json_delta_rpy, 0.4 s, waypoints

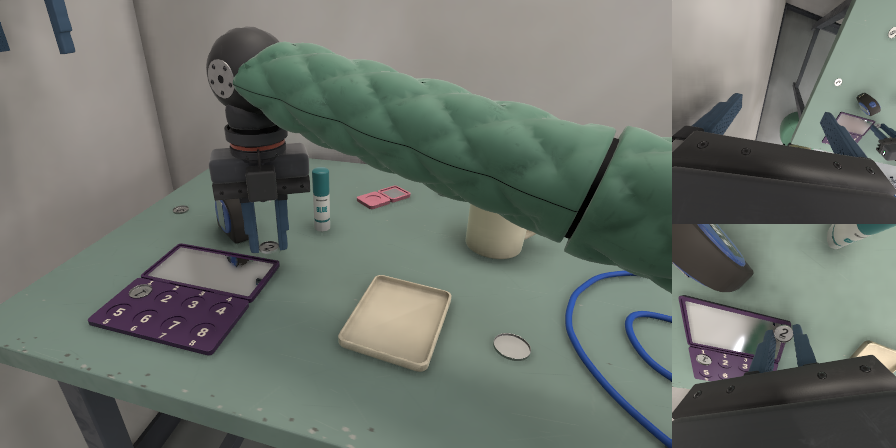R 684 2 842, 1 0 -100, 42 -91 0, 25. L 792 399 1060, 0 0 -100, 0 -100 0, 110. Camera 245 -208 1131, 84 23 -49, 25 -97 -1

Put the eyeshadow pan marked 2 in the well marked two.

{"right": {"position": {"x": -66.9, "y": 65.1, "z": 1.6}, "rotation": {"roll": 0.0, "pitch": 0.3, "yaw": 7.4}, "grip": 0.20}, "left": {"position": {"x": 0.2, "y": 0.4, "z": 0.1}, "rotation": {"roll": -0.1, "pitch": -0.1, "yaw": 0.0}}}
